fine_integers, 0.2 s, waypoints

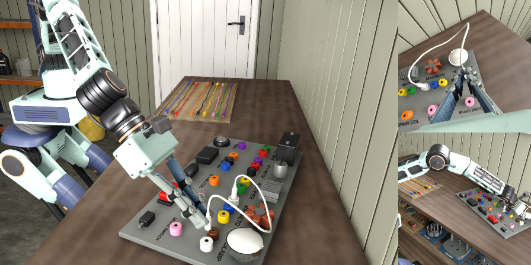R 574 -584 85, 65 -23 -72, -35 -94 -1, 10. Base. Camera 614 -1035 446, -8 91 -40, 100 9 0
57385,-58444,8485,27618,-4971,11098,1010,0,0,0

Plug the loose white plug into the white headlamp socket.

57309,-58656,7345,27616,-5016,11073,0,-28,23,0
